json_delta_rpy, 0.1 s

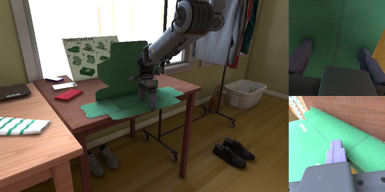R 294 22 82, 16 84 -51, -24 -47 -85, 0. L 178 182 17, -4 2 -100, -89 45 5, 93. Base. Camera -309 948 429, 51 -77 -39, -83 -55 1

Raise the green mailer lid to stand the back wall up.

{"right": {"position": {"x": -8.2, "y": 3.8, "z": -3.1}, "rotation": {"roll": -1.0, "pitch": -2.0, "yaw": -3.2}}, "left": {"grip": 1.00}}
